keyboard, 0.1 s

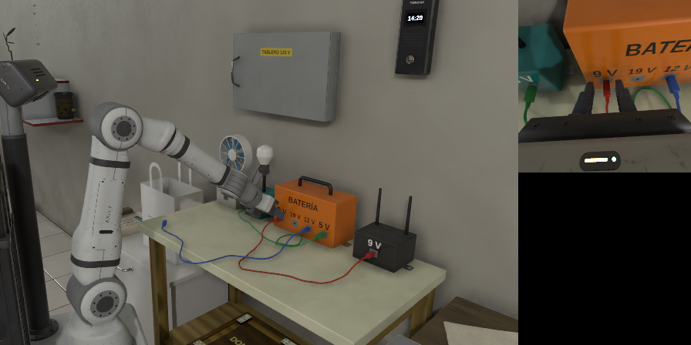R 61 492 1276, 57 60 56, 71 -1 -71, 33. Camera 551, 1 27 96, 100 -2 0

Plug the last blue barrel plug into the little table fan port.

> a17 r7 s1 q2
